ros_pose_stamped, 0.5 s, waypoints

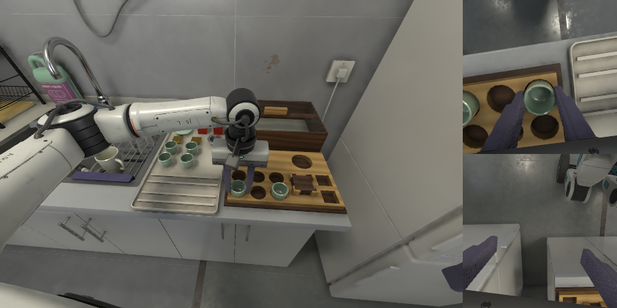R 270 -320 1000, 0 0 -100, 0 100 0, 128. L 453 72 841, 0 1 -100, -16 99 1, 44. Base. Camera 150 19 1272, 70 17 -69, 23 -97 0
right_pose: {position: {x: 0.2696, y: -0.3199, z: 1.0000}, orientation: {x: 0.001, y: 1.000, z: 0.000, w: 0.001}}
right_gripper: {position: 0.1280}
left_pose: {position: {x: 0.4535, y: 0.0719, z: 0.8409}, orientation: {x: -0.081, y: 0.997, z: 0.003, w: 0.002}}
left_gripper: {position: 0.0444}
base: {forward: 0.0000, left: 0.0000, turn_left: 0.000}

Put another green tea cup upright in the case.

right_pose: {position: {x: 0.2700, y: -0.3202, z: 1.0000}, orientation: {x: 0.001, y: 1.000, z: 0.000, w: 0.001}}
left_pose: {position: {x: 0.4533, y: 0.0720, z: 0.8426}, orientation: {x: -0.081, y: 0.997, z: 0.003, w: 0.002}}
left_gripper: {position: 0.0554}
